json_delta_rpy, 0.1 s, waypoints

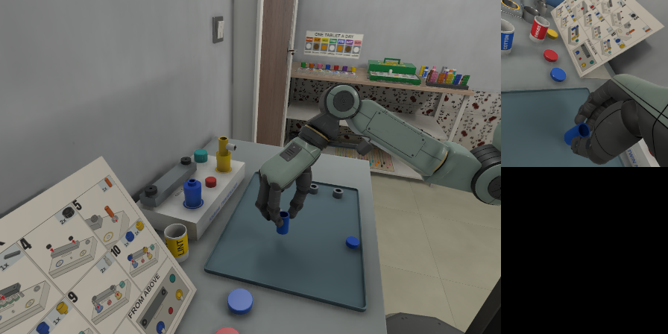R 565 46 887, 0 0 -100, 82 58 0, 19, tips 20 35 149, 31 73 150, 9 73 150, -13 49 73. Base. Camera 581 572 1291, 10 -87 -49, -99 -13 4

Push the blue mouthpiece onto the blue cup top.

{"arm": {"position": {"x": 13.9, "y": -3.3, "z": 8.2}, "rotation": {"roll": 0.0, "pitch": -0.2, "yaw": -6.9}, "grip": 0.04, "thumb": {"thumb_x": 0.0, "thumb_y": 10.0, "thumb_z": -2.0}, "index": {"index_x": -0.6, "index_y": -3.5, "index_z": -0.9}, "middle": {"middle_x": -1.0, "middle_y": -6.0, "middle_z": -2.0}, "ring": {"ring_x": 0.0, "ring_y": 1.0, "ring_z": -2.2}}, "base": {"forward": -0.2, "left": 0.0, "turn_left": 0.0}}
